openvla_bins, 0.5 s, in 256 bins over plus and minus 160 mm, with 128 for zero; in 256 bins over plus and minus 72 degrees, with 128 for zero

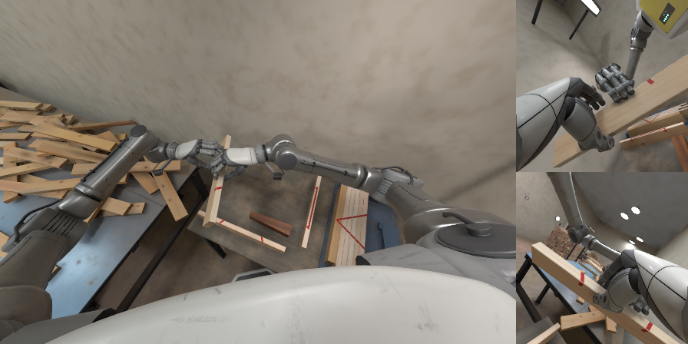R -127 16 596, -60 54 59, -79 -29 -54, 14, tips 16 35 134, 22 65 136, 5 64 135, -11 62 131. L -154 -34 646, 79 41 45, -61 47 65, 65, tips 12 -10 134, 25 -91 135, 6 -91 136, -12 -92 131. Base. Head -10 54. Camera 804, 0 -58 -82

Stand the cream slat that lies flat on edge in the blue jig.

146 131 133 128 134 135 0 127 128 128 128 125 126 128 128 128 128 128 128 103 117 113 128 128 128 153 128 128 128 128 128 128 128 128 128 128 128 128 128 128 128 128 128
